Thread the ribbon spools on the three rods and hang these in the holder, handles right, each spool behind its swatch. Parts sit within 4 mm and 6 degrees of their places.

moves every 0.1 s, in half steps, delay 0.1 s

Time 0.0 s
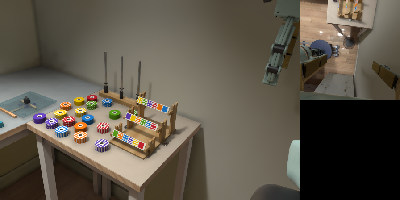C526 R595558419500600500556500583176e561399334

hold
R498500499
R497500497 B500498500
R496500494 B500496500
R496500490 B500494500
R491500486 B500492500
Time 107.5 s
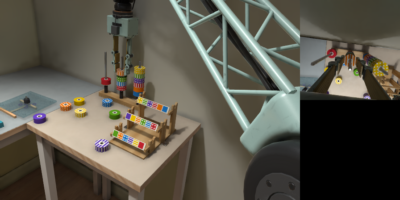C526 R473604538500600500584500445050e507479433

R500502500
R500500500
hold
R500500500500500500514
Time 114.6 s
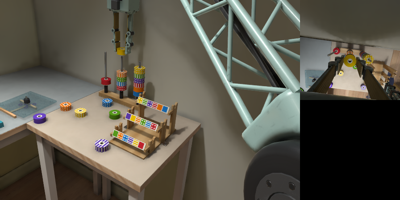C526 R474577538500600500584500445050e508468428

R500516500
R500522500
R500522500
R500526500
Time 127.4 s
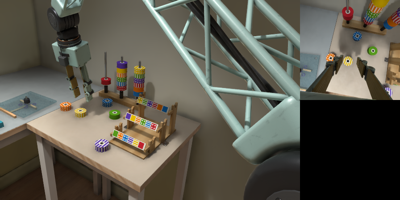C526 R433624500511598519587500451061e475464409

R487548490505498498500
R495532496
R500512500502498501500
R502502501
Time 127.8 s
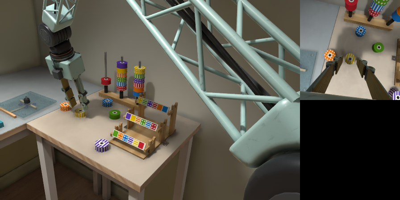C526 R430633498513597522588499452061e468470409

hold
hold
R500508500
R500514500
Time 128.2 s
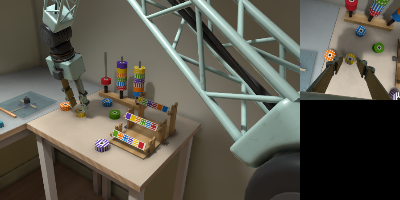C526 R430633498512597523588500452061e468469409

R500524500
R502526501
R500524500
R500516500
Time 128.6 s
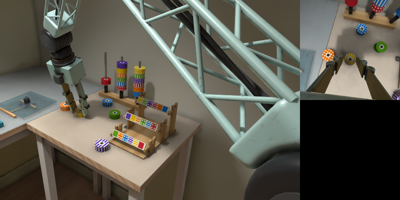C526 R430638498512597523588500452061e468472410

R500508500
hold
R500500500
R500498500500500500487
R500500500
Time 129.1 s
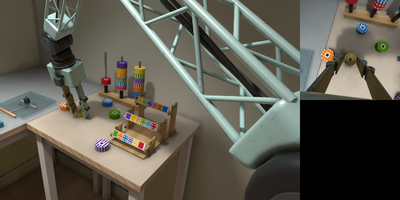C526 R430640498512597523588500452061e467474411

hold
hold
hold
hold
R500488500500500500496
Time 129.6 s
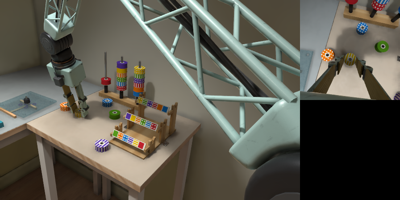C526 R430640498512597523588500452050e467474411

R500474500
R501448503
R503428508500498500500
R510416523498496499500
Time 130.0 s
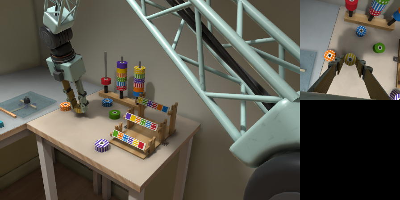C526 R430632498512596524588501453050e469470409

R515414543
R521418556498496499500
R521420560500496500500
R522422563500496500500
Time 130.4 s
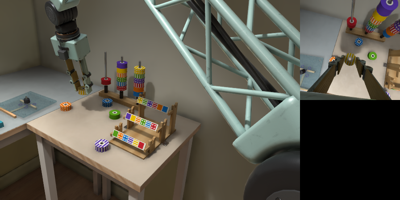C526 R434613508511597523590500456050e475462408

R522424565
R523422565503496499500
R524424563
R522424563503496499500
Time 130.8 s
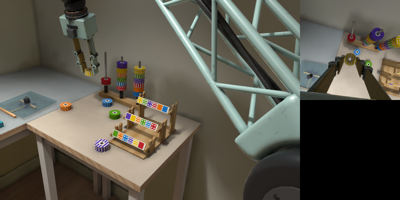C526 R439596522511597522591500458050e482460411

R523426565503496499500
R528432571502496501500
R532444575502496501500
R534466576503496499500
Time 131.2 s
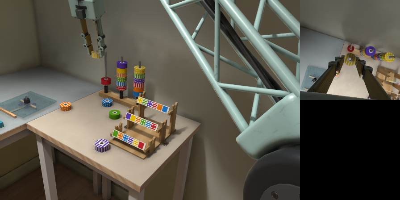C526 R445580536510597523592500461050e487462415

R531484573504496500500
R523498555
R516502535
R507502516
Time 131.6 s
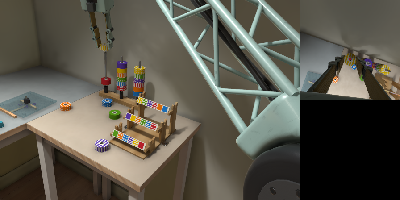C526 R451576549509597523593500463050e491472423

hold
hold
R500508500
R500516500
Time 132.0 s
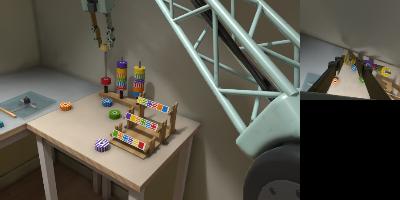C526 R451576550509596525593500463050e491473424

R500522500
R500522500
R500526500500498500500
R500530500
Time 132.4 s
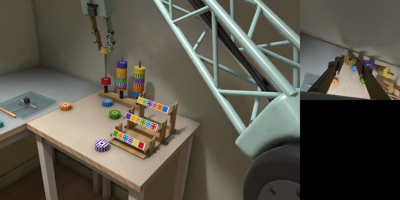C526 R452581550509597524593500463050e491474425

R500544500
R500560500
R500574500
R500576500
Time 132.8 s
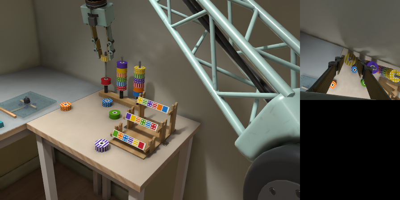C526 R452592551510597524593500464050e490478426

R498578499
R498578499
R500562500
R500548500
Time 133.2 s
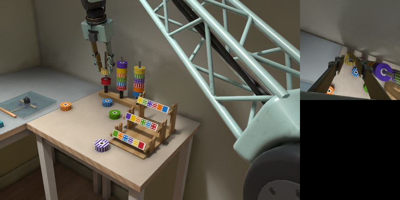C526 R451609550510597524593500463050e489485429

R500530500
R500518500
R500508500
hold
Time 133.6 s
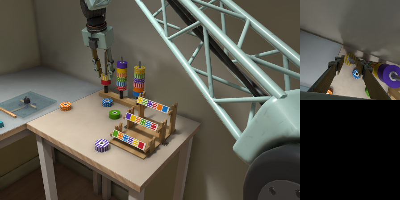C526 R451615550509597524593500464050e488489430

hold
hold
R500500500500500500515
hold
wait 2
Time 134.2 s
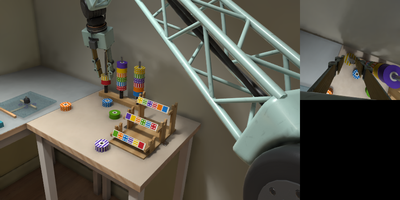C526 R451615551509597524593500464055e488489430

hold
hold
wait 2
R496500488
R490500472
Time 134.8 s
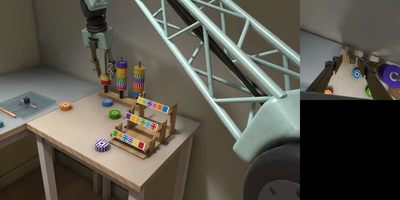C526 R451615550509597524593500464065e488489430

R480498447
R474500425500500500496
R479500406498502499500
R493504398
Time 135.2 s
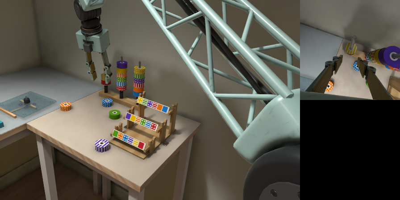C526 R447616537509596525593501464065e486479425

R510506394
R520508392
R524508396
R523510395
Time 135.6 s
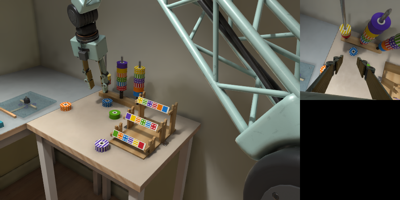C526 R449617514509596526593502463061e484462414

R523510395494504498500
R524510396
R524510396
R524508396
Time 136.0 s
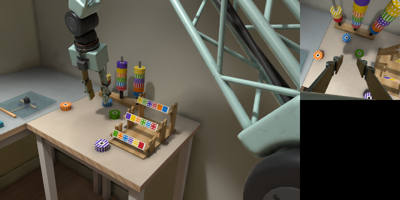C526 R454620491509596526593502462061e485449404

R523510395
R524510396494502498500
R524510396
R524512396
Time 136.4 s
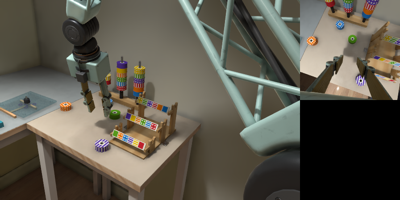C526 R459621467509596526592502462061e484440396

R524512397496502499500
R522516401
R519532419
R514548443
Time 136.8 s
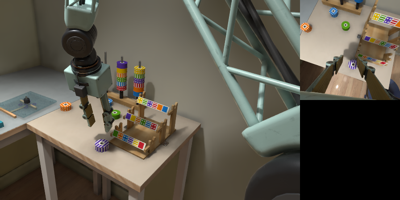C526 R463624445509596526592502461061e482434388

R510550470494504498500
R505534487
R503520497
hold
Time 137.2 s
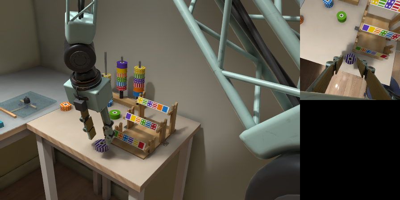C526 R464633439510597524592500460061e478438390

hold
R502500501500500500500
hold
hold
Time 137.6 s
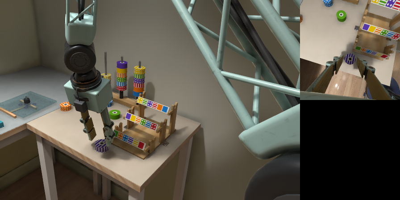C526 R464633440510597523592500460061e478439390

R500506500
R500514500
R500522500
R500528500
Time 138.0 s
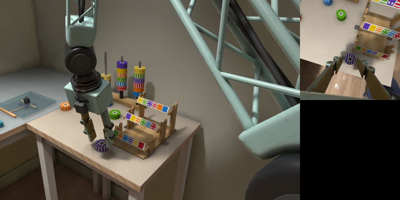C526 R465635440510597523592500460061e477440391

R500524500
R500516500
hold
hold
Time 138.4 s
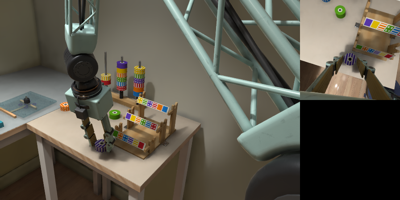C526 R465640439510597523592500460061e475444394

R500500500
R500500500500500500487
hold
hold
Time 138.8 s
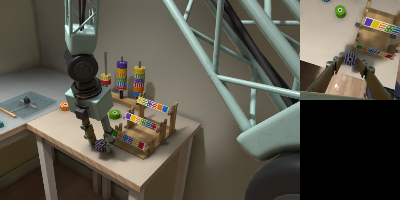C526 R465640440510597523592500460061e475444394

hold
R500500500500500500495
hold
hold
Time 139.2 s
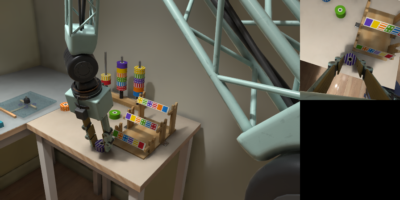C526 R465640439510597523592500460050e475444394

R500488500
R499470502
R500444506
R498426516
